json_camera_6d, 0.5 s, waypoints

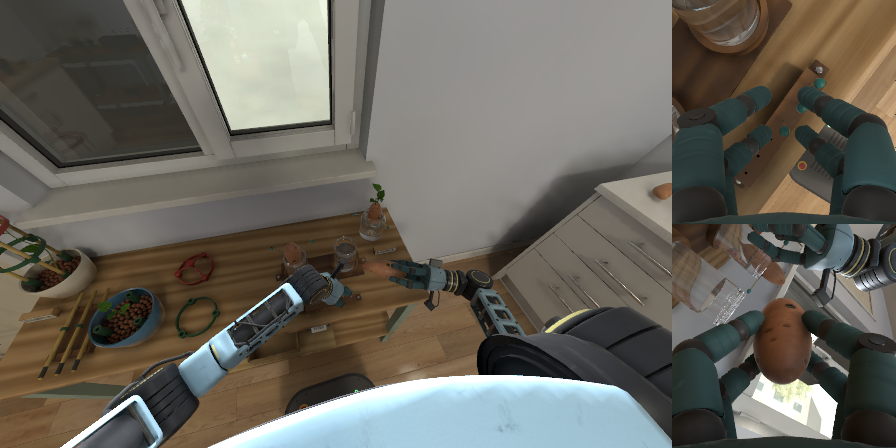R 167 134 642, -98 -16 13, -14 5 -99, 27, tips 19 -22 130, 19 21 131, -19 20 130, -19 -20 131. L 4 203 696, 29 31 91, 74 52 -42, 20, tips 19 18 132, 19 -18 131, -19 -18 131, -19 18 131. Base. Camera 766, 0 -62 -78
{"right": {"position": [0.167, 0.134, 0.642], "rotation": [-0.154, 0.986, 0.070, -0.140, 0.048, -0.989], "gripper": 0.027, "thumb": [0.019, -0.022, 0.130], "index": [0.019, 0.021, 0.131], "middle": [-0.019, 0.020, 0.130], "ring": [-0.019, -0.020, 0.131]}, "left": {"position": [0.004, 0.203, 0.696], "rotation": [0.604, -0.793, 0.076, 0.742, 0.525, -0.418], "gripper": 0.020, "thumb": [0.019, 0.018, 0.132], "index": [0.019, -0.018, 0.131], "middle": [-0.019, -0.018, 0.131], "ring": [-0.019, 0.018, 0.131]}, "base": [0.000, 0.000, 0.000]}

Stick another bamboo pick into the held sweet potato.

{"right": {"position": [0.167, 0.134, 0.642], "rotation": [-0.155, 0.985, 0.070, -0.139, 0.048, -0.989], "gripper": 0.011, "thumb": [0.018, -0.003, 0.124], "index": [0.021, -0.007, 0.118], "middle": [-0.017, -0.006, 0.118], "ring": [-0.017, 0.007, 0.119]}, "left": {"position": [0.005, 0.209, 0.703], "rotation": [0.604, -0.794, 0.076, 0.742, 0.524, -0.418], "gripper": 0.002, "thumb": [0.019, 0.007, 0.131], "index": [0.019, -0.009, 0.131], "middle": [-0.019, -0.010, 0.131], "ring": [-0.019, 0.009, 0.131]}, "base": [0.000, 0.000, 0.000]}
